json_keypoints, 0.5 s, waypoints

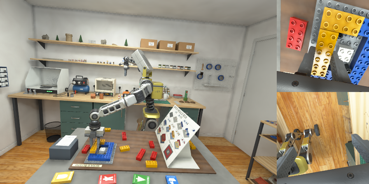R 296 -359 1283, 0 0 -100, 0 -100 0, 110. L 387 592 877, 0 0 -100, -100 -2 0, 30. Base. Camera 157 1318 1379, -3 -98 -18, -100 1 7
{"right": {"points": [296.3, -358.6, 1402.8, 296.3, -293.6, 1282.8, 296.4, -423.6, 1282.9]}, "left": {"points": [387.6, 592.9, 997.1, 361.9, 591.9, 877.2, 412.3, 593.0, 877.0]}, "base": [0.0, 0.0, 0.000]}

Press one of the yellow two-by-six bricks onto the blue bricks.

{"right": {"points": [296.9, -357.9, 1402.7, 296.9, -293.0, 1282.7, 297.0, -423.0, 1282.8]}, "left": {"points": [387.8, 592.9, 977.0, 367.1, 592.0, 857.1, 407.4, 593.0, 856.9]}, "base": [-0.1, 0.0, 0.000]}
